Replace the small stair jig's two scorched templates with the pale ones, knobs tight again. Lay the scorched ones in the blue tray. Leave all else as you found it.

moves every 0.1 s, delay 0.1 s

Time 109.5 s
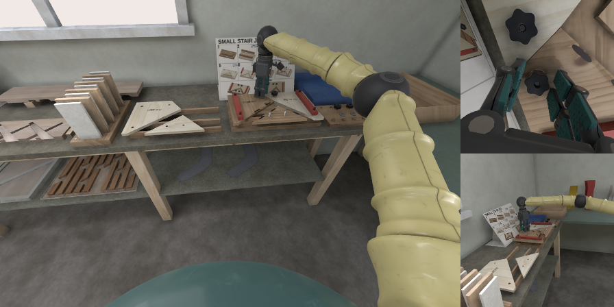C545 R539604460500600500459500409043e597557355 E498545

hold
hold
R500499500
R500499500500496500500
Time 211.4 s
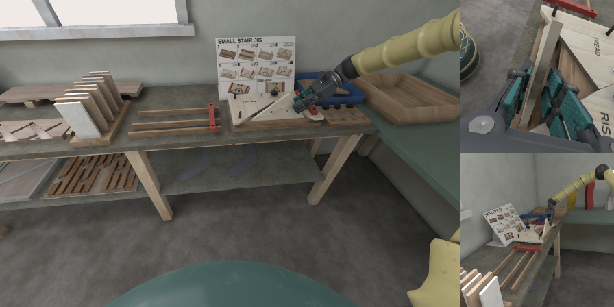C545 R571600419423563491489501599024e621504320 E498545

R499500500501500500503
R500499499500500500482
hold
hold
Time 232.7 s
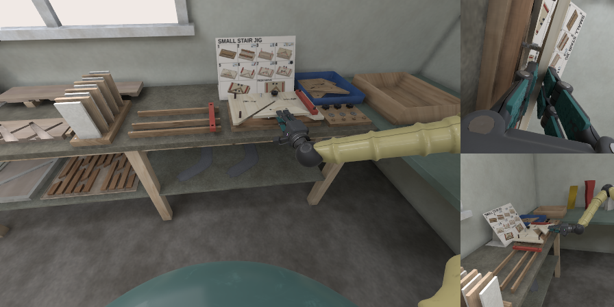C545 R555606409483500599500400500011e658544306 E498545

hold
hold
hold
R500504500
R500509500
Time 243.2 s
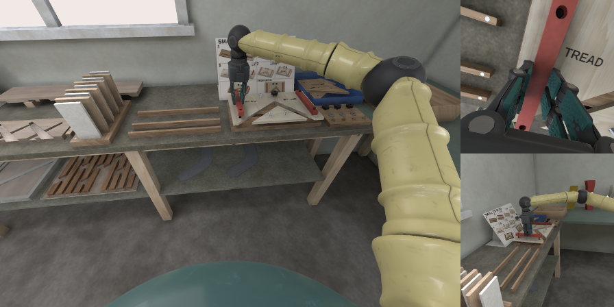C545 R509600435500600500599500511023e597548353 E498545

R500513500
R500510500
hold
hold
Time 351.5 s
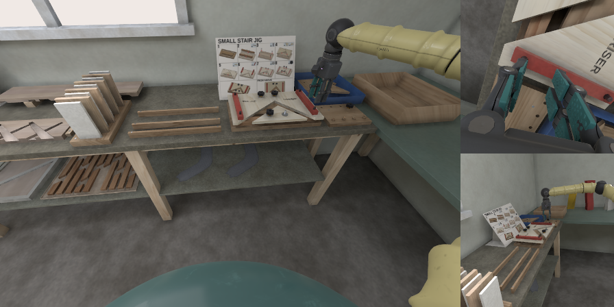C545 R598595432499600500473500596039e643536320 E498545

R549499516500485499500
R549500517500485499500
R549500517501485499500
R548499516501485499500
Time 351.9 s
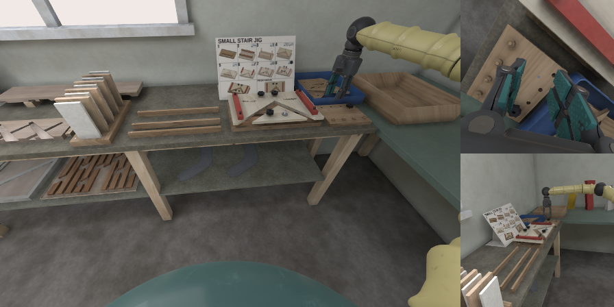C545 R620595439499600499452500587043e644540321 E498545

R548499515500485499500
R545501515500485499500
R536509513500485499500
R525515509501485499500
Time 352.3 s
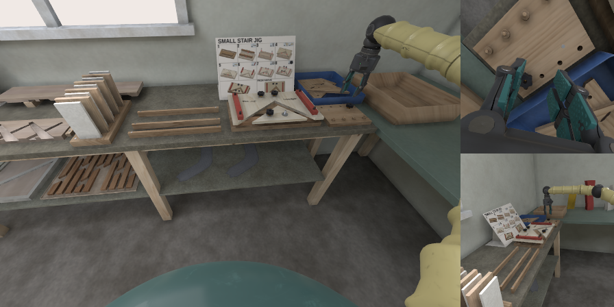C545 R641595445499600499433500574043e641544325 E498545

R514521505501485499500
R506522502501486499500
R501519501500489499500
R499513500500492499500
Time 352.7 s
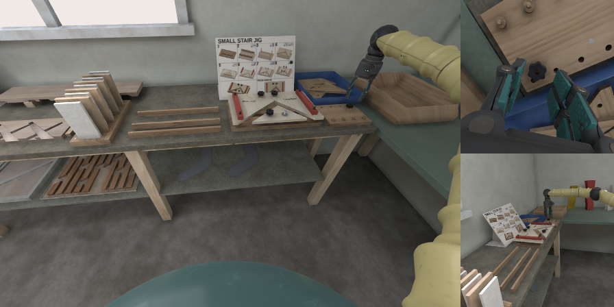C545 R648603448499600500418499557043e639549328 E498545

R499506499500495499500
hold
R499499500
hold
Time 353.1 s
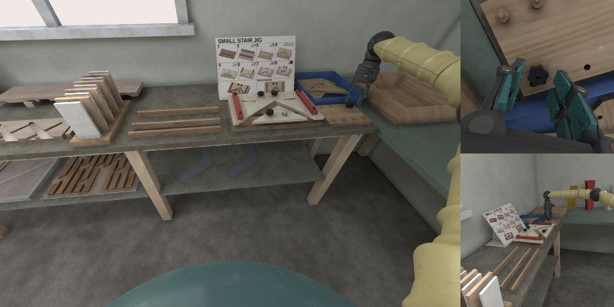C545 R649607448500600500414500550043e640550328 E498545

hold
hold
R499507500500500500503
R499514500500501500497
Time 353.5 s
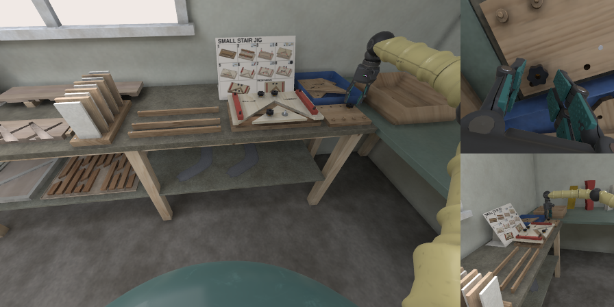C545 R649607448500600500414500551043e640550328 E498545

R499516499
R499511499
R499505499
hold
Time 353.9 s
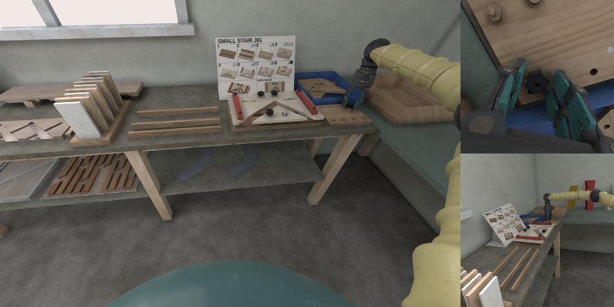C545 R648613448500600500414500551040e640553328 E498545

hold
R500499500501500500480
hold
hold
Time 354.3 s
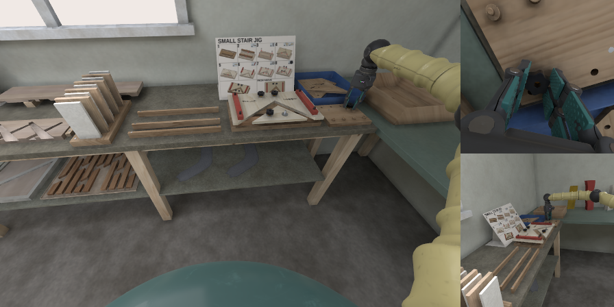C545 R649614448500600500414500551029e641553328 E498545

hold
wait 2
R499490500500498500500
R499481500500496500500
R498475499500495500500
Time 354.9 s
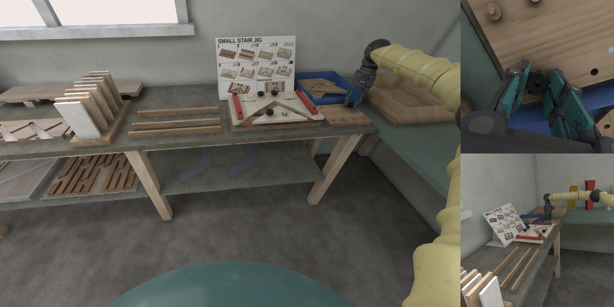C545 R648613448500600500414500550029e641552327 E498545

R497474499500494500500
R495476499499493500500
R492479498499493500500
R487482497500493500500
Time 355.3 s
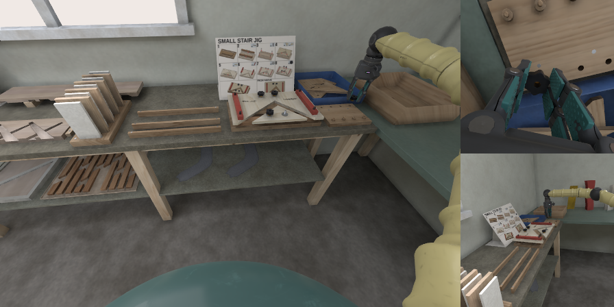C545 R647602448500600500409500542029e640548328 E498545

R482483495500493500500
R472487492500492500500
R461491490500492500500
R454495487500493500500
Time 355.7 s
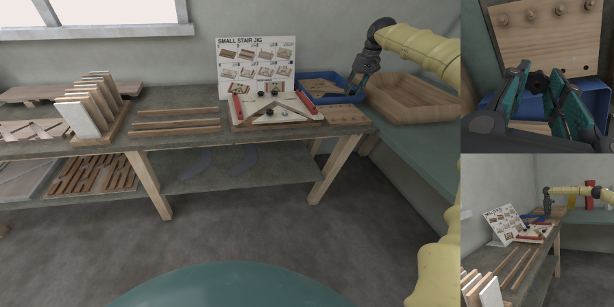C545 R639596446500600500405500532029e641545325 E498545

R450498486499493501500
R449500487499493501500
R448500487500493501500
R448499486500493501500
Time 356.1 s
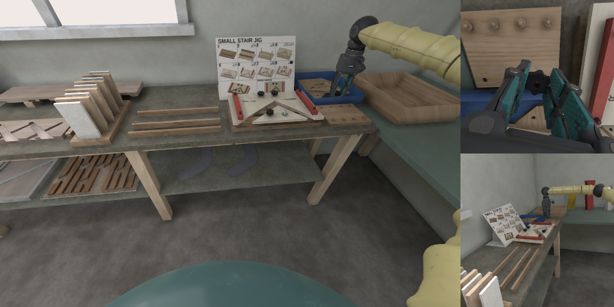C545 R619594440501600500402501521029e643541322 E498545

R448499486499493501500
R448499486499493501500
R448500487500493501500
R448499486500493501500
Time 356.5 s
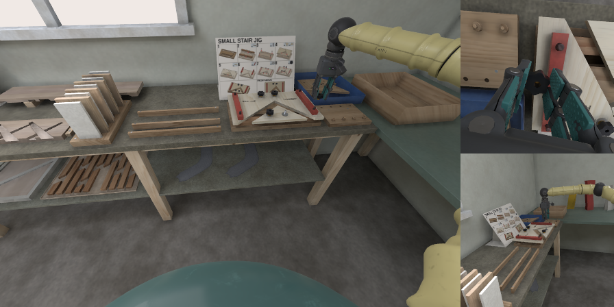C545 R597595435500600500401500511029e642539323 E498545

R448499486500492500500e490498509
R450500487499492500500
R454502488499493501500
R462505490500493501500
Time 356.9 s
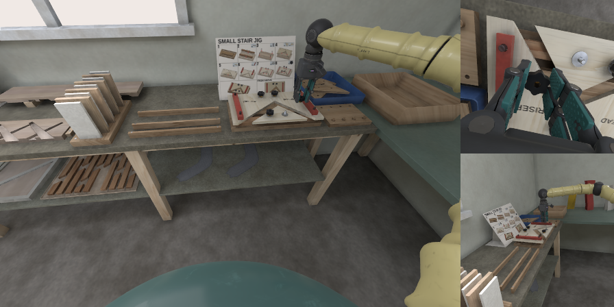C545 R575595429501600500400501499029e638538326 E498545

R471507492500493500500
R480507495500495500500
R487506497500496501500
R494503498
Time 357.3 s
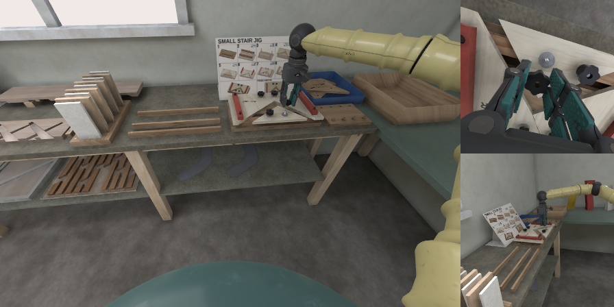C545 R562597425501600500401501490029e634537329 E498545

R498501499
hold
hold
R501500493
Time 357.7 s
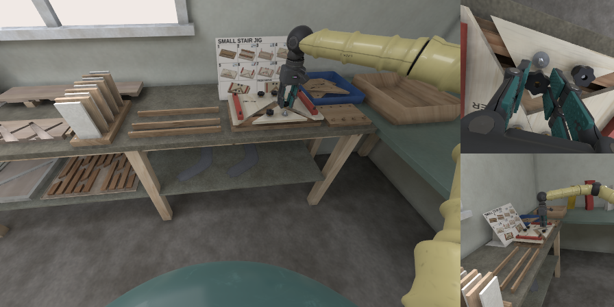C545 R560598425500600500401500488029e634538329 E498545

R502501486
R501502486
R500503491
R500506495
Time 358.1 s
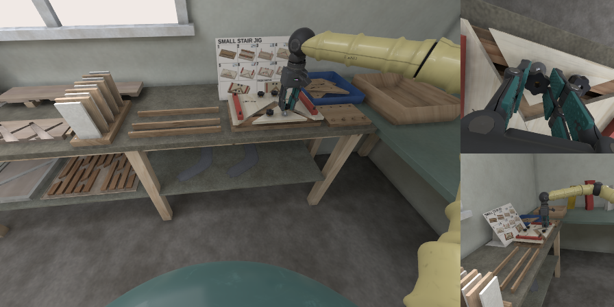C545 R561599420500600501401500488029e636538327 E498545

R500507498
R500507500
R499507500500503500500
R499504500500521500500
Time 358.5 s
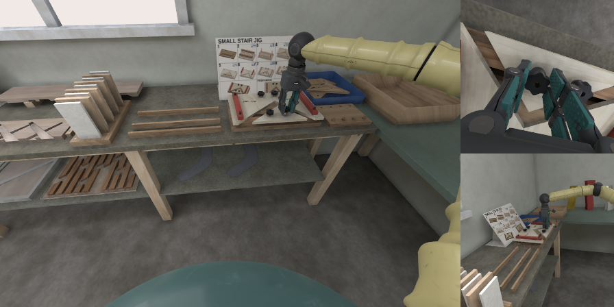C545 R561602420500600500401500489029e637539327 E498545

R499501500500541500500
R499500500500550500500
R499500500501551500500
R500500500501551500500
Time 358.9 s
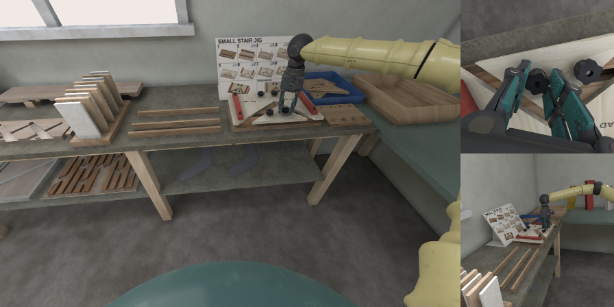C545 R561603420500600500411500546029e636536327 E498545

R500500500501551500500
R500500500501551500500
R499500500501551500500
R499500500501551500500
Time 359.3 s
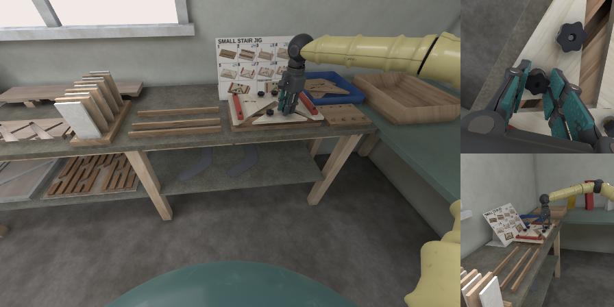C545 R561603420500600500469500595029e635532326 E498545

R499500500501551500500
R499500500501551500500
R499500500501551500500e497492499
R500500500501552500500
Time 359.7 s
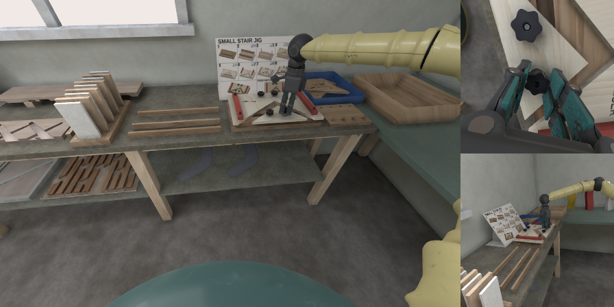C545 R561603420500600500544501590029e633528325 E498545

R500500500501552500500
R499500500501551499500
R499500500501552499500
R499499500501553499500
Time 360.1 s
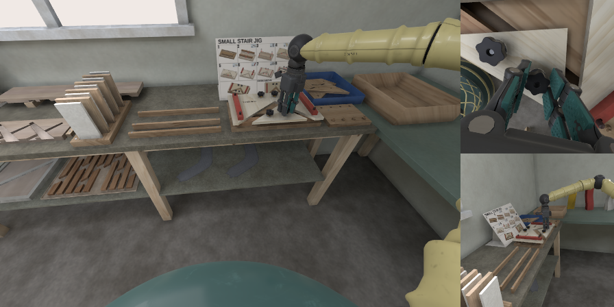C545 R561604420499600500594501534029e631524325 E498545

R499499500501554499500
R499499500501554500500
R499499500501554500500
R500499500500554500500
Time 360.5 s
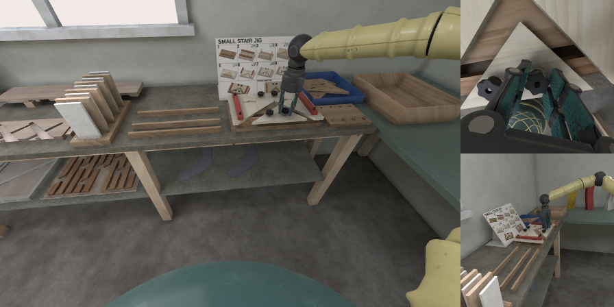C545 R561604420499600500589501455029e628517324 E498545

R500499500500554500500
R499499500501554500500
R499499500501553500500
R499499500500553500500
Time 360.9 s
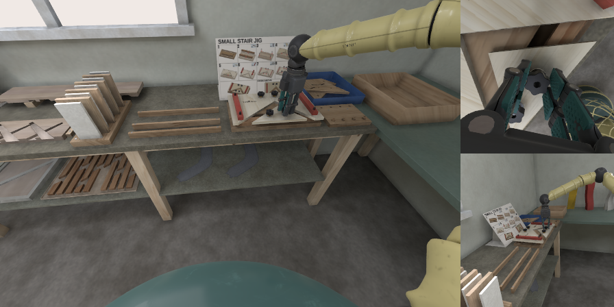C545 R561604420500600500528500404029e622510323 E498545

R499499500500554500500
R500498500501546500500
R500498500501525500500
hold
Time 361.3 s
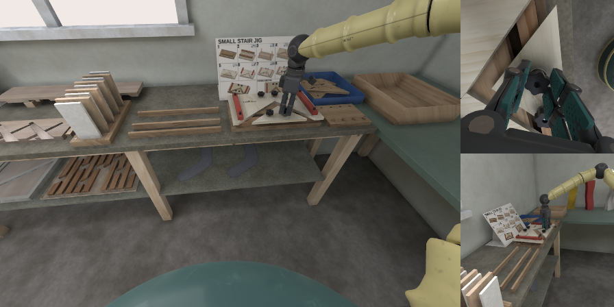C545 R561604420500600500459500409029e616502322 E498545

hold
R500498500500500500515
R500498500500497500514
R499499500500478500500
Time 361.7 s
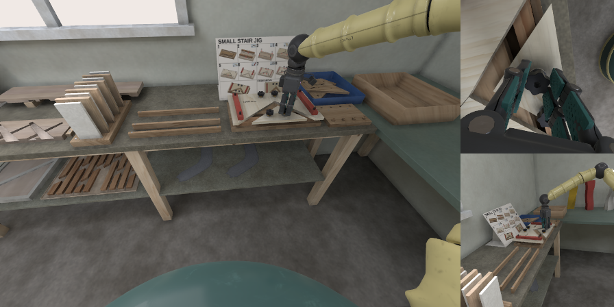C545 R561604420500600500458500409034e615502322 E498545

R499501500500458499500
R500501500500448499500
R500500500500446500500
R500500499500446500500
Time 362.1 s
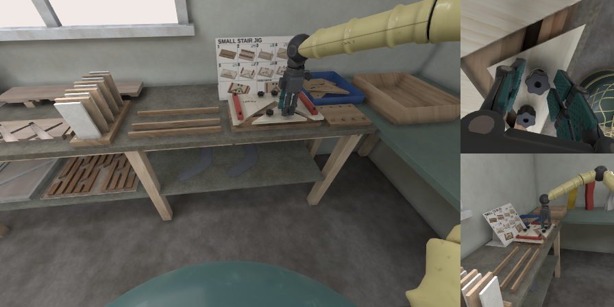C545 R561604420500600500519500402044e619507323 E498545

R499501500500447500500
R499500500500447500500
R500500500500446500500
R500500499499446499500
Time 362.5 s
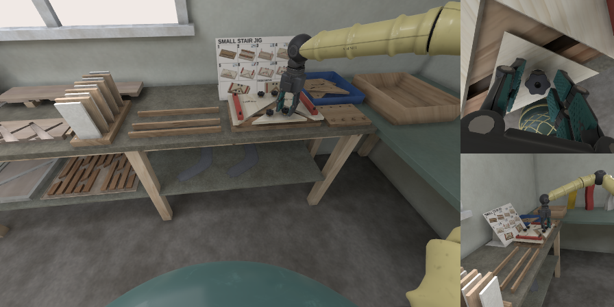C545 R561603420500600500584500446044e626515323 E498545

R499500500499446499500
R499500500500447500500
R500500499500447500500
R500500499500447500500
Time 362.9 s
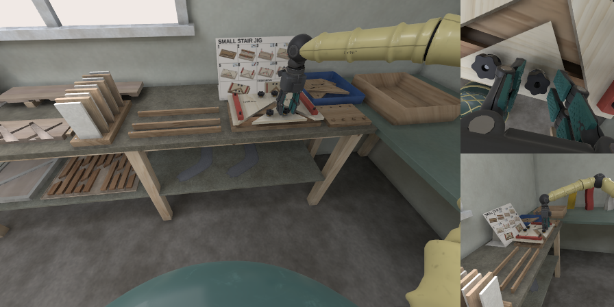C545 R561604420500600500597500523044e630521324 E498545

R499500500499448500500
R500500500500449500500
R499500500500449500500
R499500500500449499500
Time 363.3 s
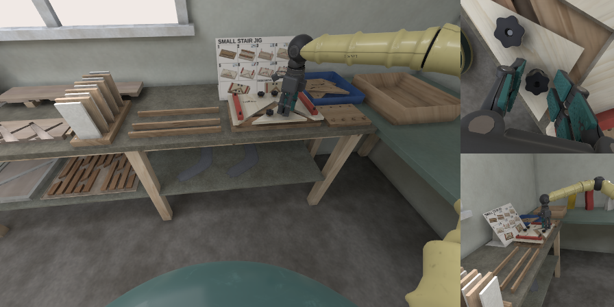C545 R561604420500600500552500585044e633527325 E498545

R500500500500449499500
R500500499499449500500
R500499500499449500500
R499500500500449500500
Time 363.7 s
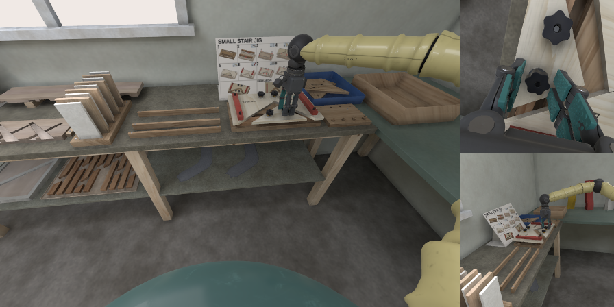C545 R561604420500600500478500598044e635531326 E498545

R499500500500449500500e504513502
R499500499500449500500
R500501500500449499500
R500499500500449499500
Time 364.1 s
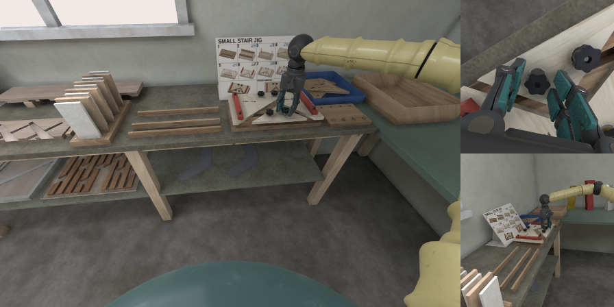C545 R561603420500600500416500555044e636536326 E498545

R499499499500449500500
R500500500500457500476
R500500500500476500500
R499498500500500500500
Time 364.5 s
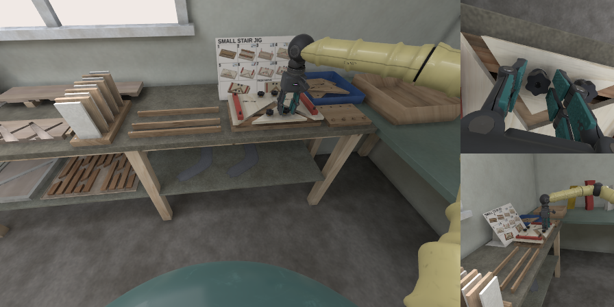C545 R561603420500600501400500491032e637539327 E498545

R499499500500527500500
R499499500500545500500
R499499500500551500500
R499499499500551500500
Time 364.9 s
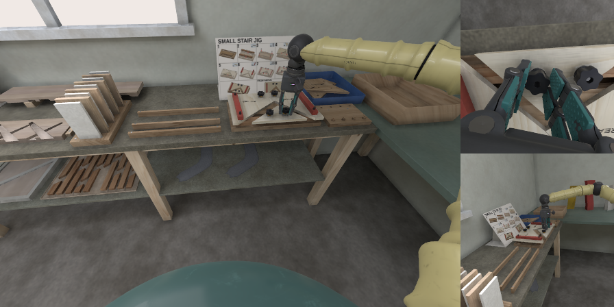C545 R561603420500600500406500534029e637537327 E498545

R499498499500551500500e498494499
R499498500500552500500
R500498500500552500500
R500498500501551500500
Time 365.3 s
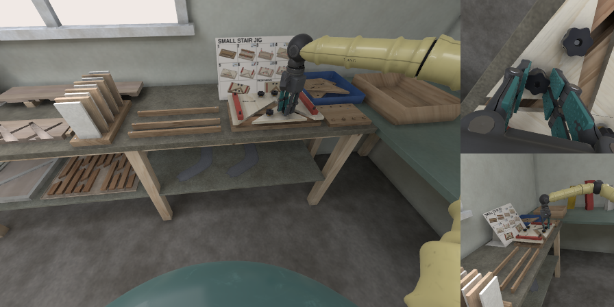C545 R561603420500600500457500590029e635534326 E498545

R500498500501551500500
R499498500501552500500
R499498500501552500500
R499498500501551500500
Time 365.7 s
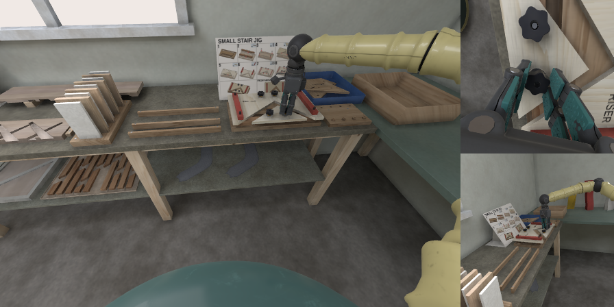C545 R561604420500600500532500595029e634529326 E498545

R500498500501551500500
R500498500501552500500
R500498500501552500500
R499498500501551500500
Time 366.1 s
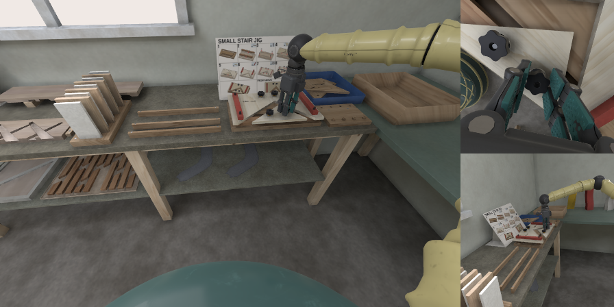C545 R561604420500600499589501545029e631525325 E498545

R499498500501552500500
R500498500501553500500
R500498500501554499500
R500498500501554499500
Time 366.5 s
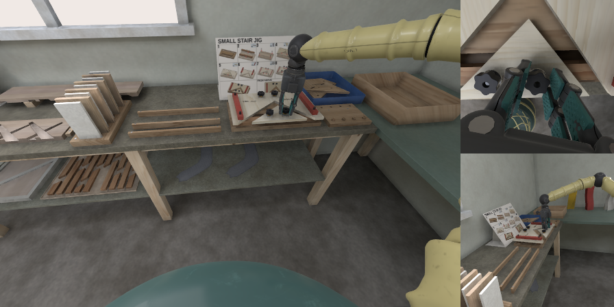C545 R561604420499600499595501468029e628519324 E498545

R500498500501554499500
R499497500501554499500
R500497500501554499500
R500497500501554499500
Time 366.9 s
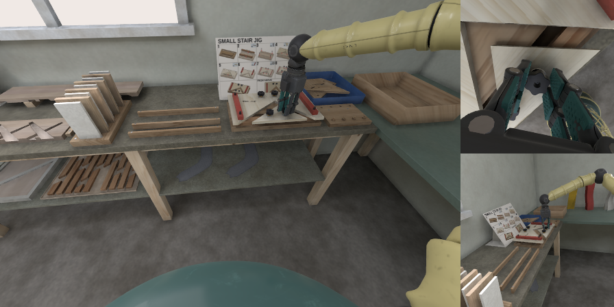C545 R561604419499600500542500409029e624512323 E498545

R499497500501554499500
R499497500500554499500
R499497500500542499515
R500497500501521499514
